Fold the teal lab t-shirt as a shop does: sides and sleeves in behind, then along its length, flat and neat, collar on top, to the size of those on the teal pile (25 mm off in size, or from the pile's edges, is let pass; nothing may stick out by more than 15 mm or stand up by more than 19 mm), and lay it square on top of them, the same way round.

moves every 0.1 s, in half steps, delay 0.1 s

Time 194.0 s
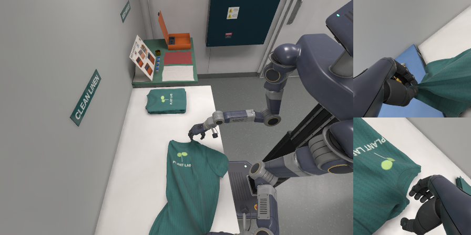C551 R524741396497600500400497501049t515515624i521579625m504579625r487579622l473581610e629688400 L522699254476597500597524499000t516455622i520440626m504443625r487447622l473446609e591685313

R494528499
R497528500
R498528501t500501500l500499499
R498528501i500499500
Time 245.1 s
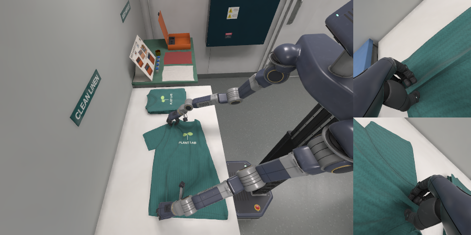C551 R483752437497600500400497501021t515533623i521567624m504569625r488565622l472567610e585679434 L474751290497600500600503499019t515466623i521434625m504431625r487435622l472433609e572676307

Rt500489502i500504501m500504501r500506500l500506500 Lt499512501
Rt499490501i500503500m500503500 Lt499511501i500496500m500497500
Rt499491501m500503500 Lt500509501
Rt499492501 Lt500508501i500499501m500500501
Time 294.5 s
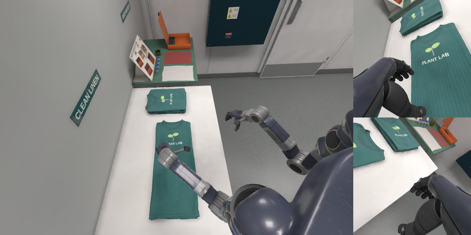C551 R576703397496600500458499591073t515503624i521590625m504591625r487591622l473592608e641688327 L478710353503600502533501406073t515497625i521409626m504409625r487409622l472408608e539687282

R434508460501504504500e491496524 L485524507502514499500t500501500l500499500
R433510461501504504500t500499500i500501500m500501500 L486524505503514498500t500501500i500499500m500499500r500499500l500499500
R433510461500506503500t500499500 L488524504503514498500
R433510461500506503500t500499500i499501500m500501500l500504498 L486526505503514498500t500501500i500499500m500499500r500499500
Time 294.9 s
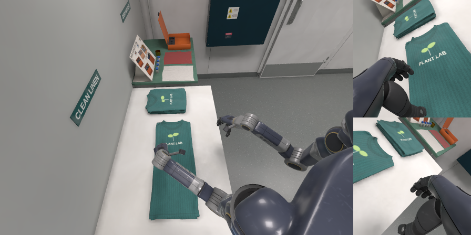C551 R559706388494600500463498593075t515502624i522592625m504592625r487593622l473590609e637687334 L474717355506600502522501402075t515498625i521408626m504408625r487408622l472406607e535686286

R433512461501504504500 L488528504500514497500
R431514459501504504500t500499500i500501500m500501500r500501500l499505498 L489526506500514497500t500501500i500499500m500499500r500499500l500499500
R431516459501506504500i500501500 L491528504503514498500
R430520460499506506500t500499500i500501500m500501500 L491528504503514498500t500501500i500499500m500499500r500499500
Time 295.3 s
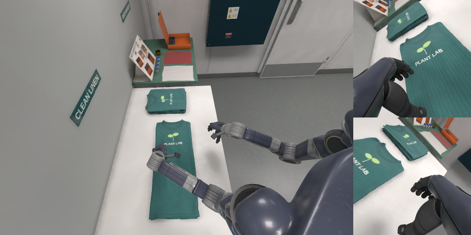C551 R543709379492600501467497594077t515501624i521592625m504593625r487593622l473591608e629684340 L472723356509600502511502401077t515499625i521407626m504407625r487407622l472406607e531684290

R428524462498506504500i500501500e449480532 L492528503500514497500
R428530462500504503500t500499500i500501500m500501500r501501500e445478527 L492526503500514497500t500501500i500499500m500499500r500499500l500498499
R432534464501504504500e444480515 L494528502503514498500
R435536464501506504500t500499500i500501500m500501500r500501500l500504499 L495526504503514498500t500501500i500499500m500499500r500499500
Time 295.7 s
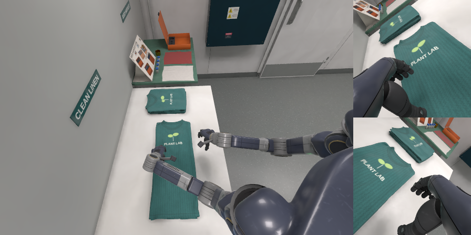C551 R529714372490599501470496595078t515500624i521593625m504593625r487594622l473592608e620681345 L470729357511599502501502400078t515500625i521407626m504407625r487406622l472406608e528683292

R439540466501506504500r500501500 L497526502500514497500
R444542470499504506500t500499500i500501500m500501500 L495526504502514499500t500501500i500499500m500499500r500499500l500497499
R452542476498504504500r500501500 L494526502502512499500
R460542480500504503500t500499500i500501500m500501500r500501500l500501500 L497524502500512497500t500501500i500499500m500499500r500499500
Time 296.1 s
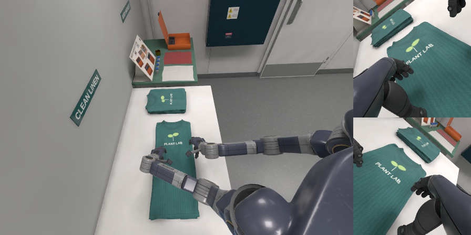C551 R515724365487599501474495597080t515499624i521594625m504594625r488595622l473596607e608677344 L468735358513599502490504401080t515501624i521406626m504406625r487405622l473406608e522680295

R467544483501504504500 L498524501502512499500l500498499
R472546486501504504500t500499500i500501500m500501500r500501500l500501500 L498524501502510499500m500499500r500499500
R479548489 L498520501502506499500
R483550491i500501500m500501500r500501500 L500518500t500501500i500499500m500499500r500499500
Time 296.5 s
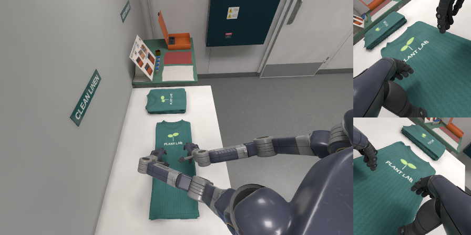C551 R506734361485599502478495597082t515498624i521595625m504595625r488596622l472596607e598674341 L467741359516599502482505402082t515502624i521405626m504405625r487404622l473405607e517677296

R485548494 L503518500
R488544494 L503518500
R495536496 L502520499
R500528497 L502522499
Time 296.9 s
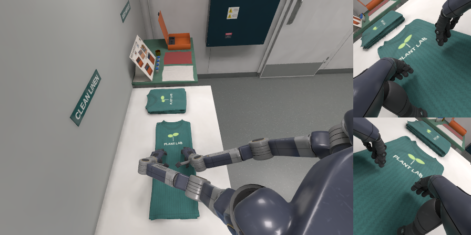C551 R502745360485599502478495597084t515498624i521596625m504596625r488596622l472597606e591672337 L467746359516599502481505402084t515503624i521404626m504404625r487404622l473405607e514676297

R504522499 L503520500
R504516499 L503514500
R503510500 L504510499
R503506500 L503508498
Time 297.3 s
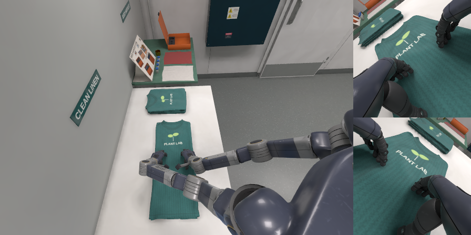C551 R502751359484599502478495597084t515498624i521596625m504596625r488596622l472597606e589671335 L467750359516599502481505402084t515503624i521404626m504404625r487404622l473405607e512675297

R504508499 L503508498t500499500
L503510498m500499500
hold
hold
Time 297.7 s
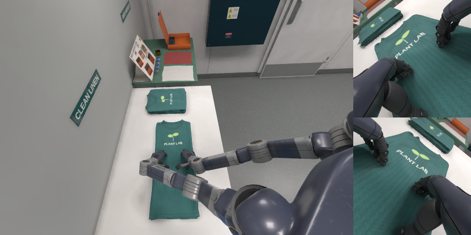C551 R502751359484599501478495597084t515497624i521596625m504596625r488596622l472597606e588670334 L467751359515599502481505402085t515504624i521404626m504404625r487404622l473405607e511674297

Rm501501500 Lt499498501m500499500
Rt500504501i500499500m500499500r500494500l500496502 Lt499495501m500501500r500504500l499502501
Rt501511501i500495500m500497500l500495502 Lt500485502i499505501m500503500r500505500
Rt501518501i500492501m500495500 L505508496t500475501i499511501m500506500
Rt501520501i500491501m500495500 Lt501466499i499515501m500509500
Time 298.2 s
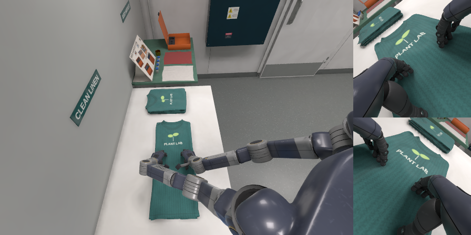C551 R502751359484599501478495597082t515498624i521595625m504595625r488592622l472594607e588670334 L466751359515599501481504402084t516503625i521405626m504405625r487406622l472406608e511674297

Rt501526499i500488501m500492500r500497500l500498501 Lt500468498i500513501
Rt500517499i500492500m500493500r500496500l500497501 Lt500476496i500510499m500508499r500504500l501504501
Rt500512498i500493499m500492500r500493500l500493501 Lt500484495i500512497m500513499r500512500l501512501
R506506501i500493499m500491500r500489500l500489500 Lt499492497i500513497m500517499r500517500l500517501
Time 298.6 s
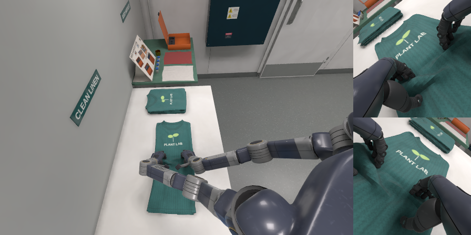C551 R501751359484599501478495597048t517522624i521582626m504587625r488588622l472590609e588670334 L466751359515599502481505402036t517469623i521422627m504414625r487411622l473409609e511674297

Rt499502499i500495499l500494500 Lt499498499i500508498m500513500l499510501
Rt498495500i500501499m500498500r500498500l500499500 Lt499511502i500497500m500503500r500503500l500501501
Rt498487501i500507500m500504500r500505500l500505500 Lt499523503i500486501m500491501r500493500l501494501
Rt498484501i500509500m500506500r500508500l500506500 Lt499526503i500483501m500488501r500489500l501492500
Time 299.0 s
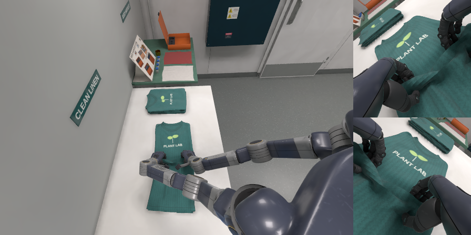C551 R501751360484599502478495597041t517523623i521577625m504581625r488579622l472582609e588670334 L466751360515599503481506402023t516467622i521431624m504426624r487424622l472422610e511675297

Rt498484501 Lt499525502m500488501r500490500
Rt498486500m500504501 Lt498522500m499491500r500493499l500495499
Rt498488500l500501500 Lt498519499m499494500r500498500
Ri500501500 Lt498515499
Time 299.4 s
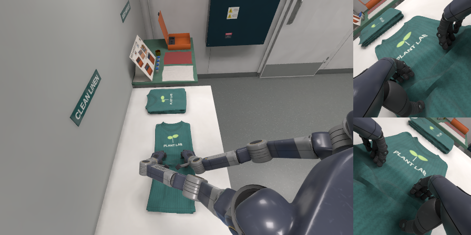C551 R501751359484599502478495597062t516510624i521586625m504586625r488587622l472588609e588670334 L466751359515599502481505402060t516489624i521414625m504413625r487412622l473413610e511674297

Rt499499500i500498500m500498500r500497500l500498500 Lt498503500i500502500m500501500r500504500l500501500
Rt500509500i500495500r500494500l501494500 Lt499489501i500505500m500502500r500506500l500505500
Rt501522499i500490500m500495500 Lt500474499i500511500m501506500r500506500
Rt501533496i500485499m500493499l500497500 Lt501463496i500516499m500509500
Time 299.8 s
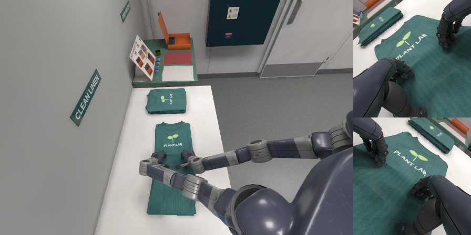C551 R501751359484599501478495597065t515505624i521584625m504586625r488585622l472586609e588670334 L466751359515599502481505402069t516498624i521416625m504412625r487415622l473414610e511674297

Rt501531494i500485498m500491498r500496500l500497500 Lt501466494i500515498m500510499r500504500l500503500
Rt500519495i500488498m500489498r500491500l500492500 Lt501478495i500513498m500512499r500509500l500508500
Rt500503500m500490500r500489500l500489500 Lt500496499m500511499r500512500l500512500
Rt499494503i500498501r500490500l500490500 Lt499505502i500503500m500509500r500512500l500511500
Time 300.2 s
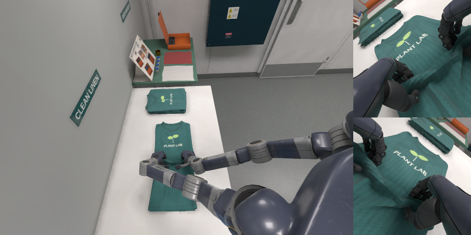C551 R501751360484599502478495597021t517537620i521569624m504578624r488578622l473580609e588670334 L466751359515599502481505402020t517462620i521433624m504421624r487421622l473420610e511674297

Rt499492503r500492500l500493500 Lt499508503m500506501r500509500l500508500
Rm500497501r500494500l500495500 Lt499508503i500499501r500506500l500505500
Rt499496501m500499501l500498500 Lt499506502i500498501m500501501r500503500l500502500
Rt499492502i500505501m500502501r500502500l500504500 Lt499509502i500494502m500497501r500497500l500495500
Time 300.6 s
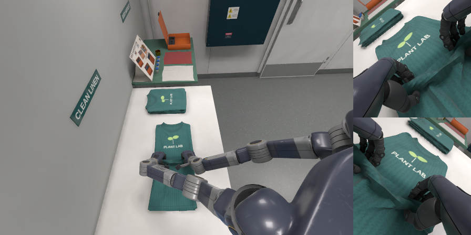C551 R501751360484599502478494597023t516531623i521567625m504571624r488569622l473569609e588670334 L467751360515599503481506402020t516467622i521435624m504429624r487432622l473432610e511675297

Rt499487502i500510501m500507501r500509500l500511500 Lt499514502i500489501m500493501r500491500l500489500
Rt499485501i500512500m500508500r500510500l500512500 Lt499516502i500488501m500492501r500489500l500487500
Rt499486500i500508500m500508500r500511499l500509500 Lt499516501m500492501r500489500
Rt499488500m499506500 Lt499515501r500492500
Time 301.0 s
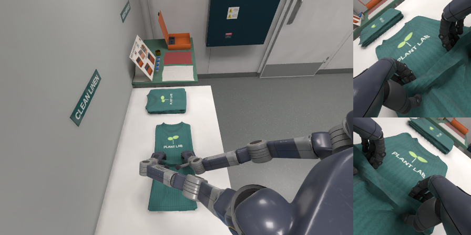C551 R501751359484599502478494597038t516523624i521575626m504575625r488575622l472578610e588670334 L466751359515599503481506402035t516475624i521425626m504425625r487425622l472422610e511675297

Rt499490500r500503500 Lt499514500m500496500
Rt499491500 Lt499513500r500500499
Rm500502501r500499500 Lt498511500r500502500
Rm500501501
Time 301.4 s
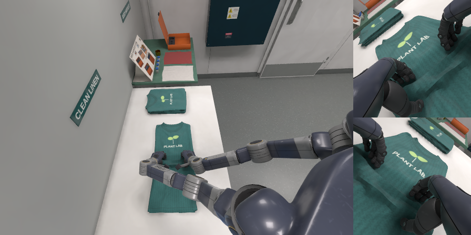C551 R501751359484599502478495597051t516513624i521579626m504580625r488581622l472582610e588670334 L466751359515599502481505402050t516486624i521422626m504420625r487418622l473418610e511674297

Rt499503501i500498500r500494500l500495500 Lt499499500i500502499m500499500r500506500l500505500
Rt500518499i500492499m500496500 Lt500485499i500508499m500503500r500507500l500506500
Rt501529495i500486498m500493499 Lt501473496i500514498m500506499
Rt502533492i500484497m500491498r500497500l500497500 Lt502467493i500515497m500508499
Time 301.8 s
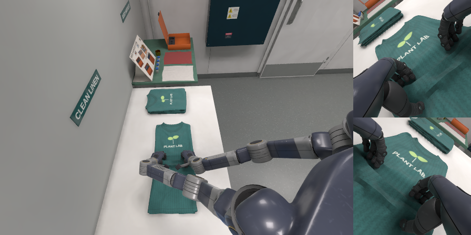C551 R501751359484599502478495597049t515514624i521577625m504580625r488576622l472578610e588670334 L466751359515599502481505402050t516487624i521424625m504420625r488424621l472422610e511674297

Rt502523493i500487497m500490498r500494500l500494500 Lt502474493i500513497m500510499r500505500l500504500
Rt500507499i500493499r500492500l500492500 Lt500490498m500509500r500507500l500507500
Rt499496502i500497500m500495500r500493500l500492500 Lt499502502i500503500m500506500r500507500l500508500
Rt499493503i500499501m500497501r500494500 Lt499507503i500501501r500506500l500506500
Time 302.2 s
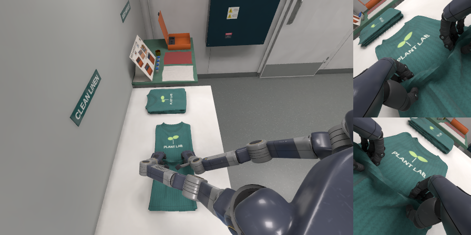C551 R501751360484599502478494597011t517541619i521564623m504570623r488570622l472572610e588670334 L466751360515599503481506402011t517458619i521437623m504429624r488430621l472428610e511675297

Ri500499500r500495500l500496500 Li500501501m500503500r500505500l500505499
Rt499494502i500501500m500500501r500498500l500499500 Lt499506502i500499501m500501501r500502500l500501500
Rt499491502i500505501m500502501r500503500l500504500 Lt499509502i500494501m500499501r500497500l500496500
Rt499488502i500507501m500504501r500506500l500508500 Lt499513502i500491501m500497501r500493500l500492500
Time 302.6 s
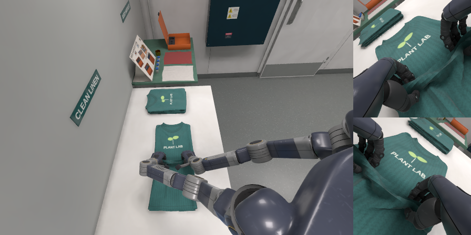C551 R501751360484599502478494597017t516534622i521564624m504567624r488566622l472566610e588670334 L467751359515599503481506402016t516466622i521438624m504432624r488435621l472434609e511675297

Rt499488502i500507501m500504501r500506500 Lt499512502i500492501r500493500l500493500
Rt499490501m500504501r500506500 Lt499512502m499497501r500494500
Rt499496501i500501500m500502501r499500500l500498500 Lt499506502i500501500m499500501r500499500l500501500
Rt500504500i500497500m500500501r500494500l500494500 Lt500499501m500500501r500505500l500506500
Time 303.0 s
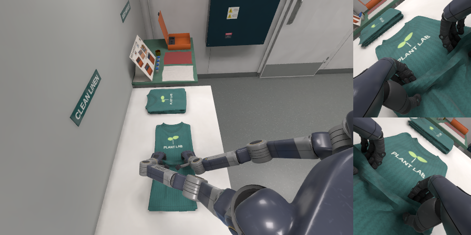C551 R501751359484599502478494597031t515525624i521571625m504570625r488572622l472574610e588670334 L466751359515599503481506402029t516473623i521429625m504430625r488428621l472427609e511675297

Rt500511499i500493499m500498500 Lt500492499i500505499m500501500
Rt501518496i499490498m500496499 Lt500488497i500506499m500502499r500505500
Rt501519494i499490497m500495498r500497500l501498500 Lt500489497i500506499m500503499r500503500
Rt501516495i499492498m500494499r500497500l501497500 Lt501486495i500508498m500505499r500503500l500501500
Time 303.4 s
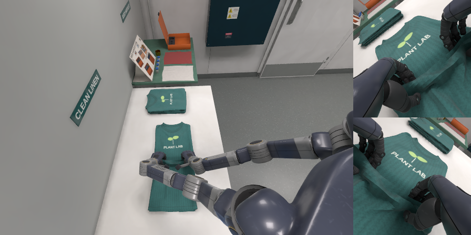C551 R501751359484599502478494597019t516533623i521565624m504569624r488567622l472568610e588670334 L467751359515599502481505402021t516468623i521434625m504430624r488433621l472432609e511675297

Rt501507498i500495499m500496500r500497500 Lt501489497l500502500
Rt500503500i500497500m500498501r500497500 Lt501493498i500504499r500503500
Rt500504499i500495499m500498500r500496500l500498500 Lt500494498i500504499m500503500
Rm500497500l500498500 Lt501489496i499507499m500505500r500503500l500502500
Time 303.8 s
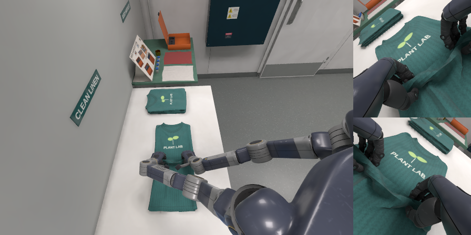C551 R501751360484599502478494597010t516540621i521563624m504565624r488564622l473565610e588670334 L467751359515599503481506402009t517459621i521438624m504434624r488435621l472434610e511675297

Rt500508498i500493499m500496500r500496500l500497500 Lt501486495i499509498m500506500
Rt502516494i500489497m500494499 Lt502483493i499511497m500507499
Rt502519492i500487496m500494498r500497499 Lt502482492i500512496m500507498r500503500l501503500
Rt502521490i500486495m500493497r500496499l500498500 Lt502482491i500513495m500507498r500504500
Rt502521490i499485495m500493498 Lt502481491l500503500
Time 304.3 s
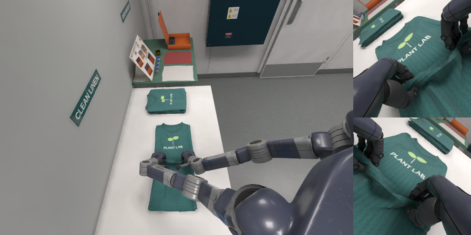C551 R501751360484599502478494597006t516541622i521562625m504562624r488562622l473562610e588670334 L467751359515599503481506402005t517457621i521439624m504437624r488437621l472437610e511675297

Li499514495
Rt502521490r500497500l500499500 Lm500506498r500503500
Rt502522490i500484495m501493498r500497500l500498500
Rr500496500 Ll500501500
Rt502523489 Lr500504498
Ri499483494m500492497r500496499l500499500 Lt502480490
Rt502524489r501494497
Rl500499500
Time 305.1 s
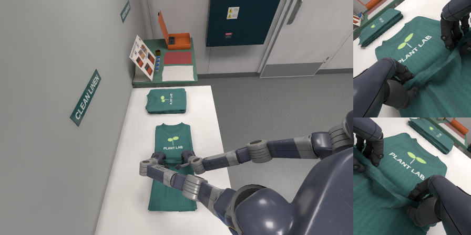C551 R501751360484599502478494597005t517541622i522561625m504560624r488558622l473558610e588670334 L467751359515599503481506402004t516457621i520439624m504439624r487441621l472440609e511675297

hold
Rr500497499
Rm500492497l500499500 Li500515495
Ri498482493 Lm501506498
hold
Rt502525488
L505504496
R506496498 L505494496
R506484498502502499500 L504482495502500499500
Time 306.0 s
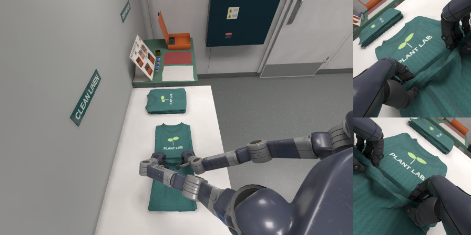C551 R501751359484599502478494597005t516541623i520561625m504560625r488557621l472557610e588670334 L467751359515599503481506402004t517457621i521439625m505439624r487441621l472440609e511675297

R504472499504502499500 L503470498504500499500
R504460499506500501500r500497499 L503460498504500499500m500506498l500501500
R506452498506500501500e512500519 L503452498506500501500
R505450496506500501500 L506448498506500501500
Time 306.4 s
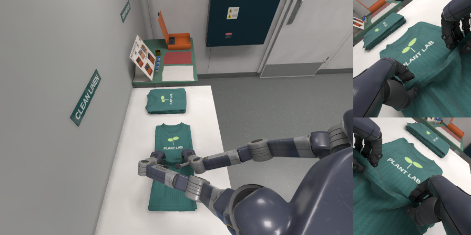C551 R502744359484599505478491597005t516541623i520561625m504559625r487557621l472557610e591672336 L466744359516599506481509402004t517457621i521439625m505439624r487442620l472440609e515677296

R503448498506500501500 L503448498506500501500m500507498
R502448499506500498500r501497499 L502448499507500500500
R502448499507500500500 L502446499507500500500i499515495
R502448499507500500500 L502448496504500499500t502479490
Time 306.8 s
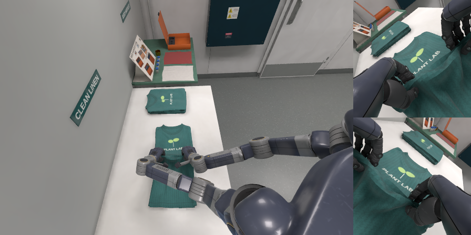C551 R502733359484598510478487597005t516541623i520561625m504559625r488556621l472557610e593672339 L467733359515598511481514403003t517458621i521439625m504439624r487442620l472441609e518678295

R503452498506500501500 L503452498504500499500e506498508
R502456499506500501500 L504456499506500501500t502478490i500516494l501501500e504498509
R504464499504500499500 L502464499506500501500m500507497
R503470498503500500500 L502472499
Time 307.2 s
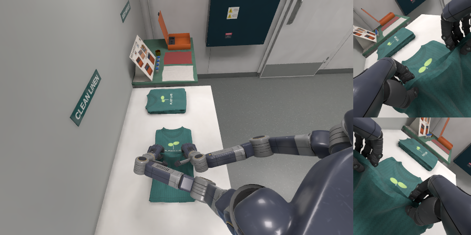C551 R502722359484598514478482596004t516541623i520562626m504559625r488556621l472557610e594671341 L467722359515598515481518404003t517457622i522439625m504439625r487442620l473442609e520679296

R502484499503500500500 L502482499502500499500m500508497l500501500
R502494499
Li498517494
Lt502478489
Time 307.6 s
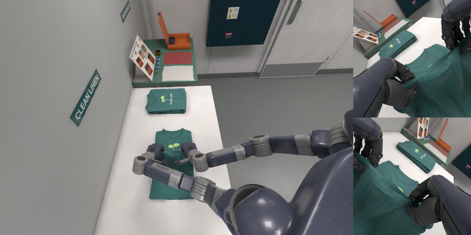C551 R502720359484598515478481596004t516541623i520562626m504559625r488556621l472557610e593671341 L467720359516597516481519404003t517457622i521439625m504439625r487442620l472442609e520679296

hold
Lt502477489
R506498501 L504498499
L506498501m501508497l500501500
hold
R504500499 Li499518493m501509496
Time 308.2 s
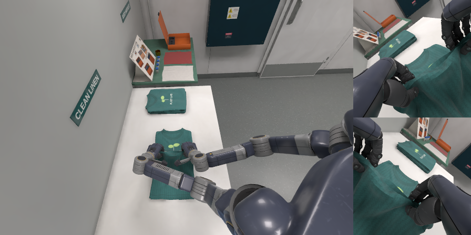C551 R502720359484598515478481596004t516541623i520562626m504559625r488556621l472557610e594671342 L467720359516597516481519404003t517457622i521439626m504439625r487442620l472443609e520679296

hold
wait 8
R503486500 L502484499503500500500
R502472499503500500500 L503470498
R503462498506500501500 L504462499506500501500
